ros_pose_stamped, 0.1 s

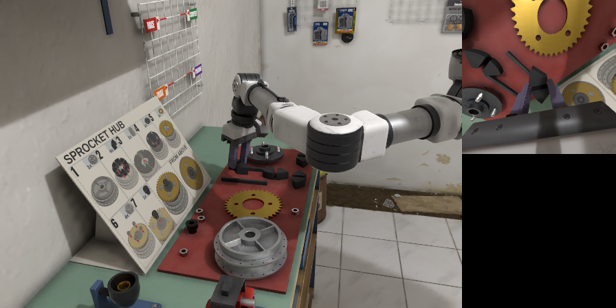R 771 134 87, 16 4 -99, 12 99 6, 34. Base. Camera 193 902 558, 56 -71 -42, -80 -60 -5
pose: {position: {x: 0.7714, y: 0.1339, z: 0.0873}, orientation: {x: 0.063, y: 0.995, z: 0.027, w: 0.079}}
gripper: {position: 0.0335}
base: {forward: 0.0000, left: 0.0000, turn_left: 0.000}

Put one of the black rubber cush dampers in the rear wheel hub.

pose: {position: {x: 0.7333, y: 0.1784, z: 0.1068}, orientation: {x: 0.010, y: 0.987, z: 0.057, w: 0.150}}
gripper: {position: 0.0238}
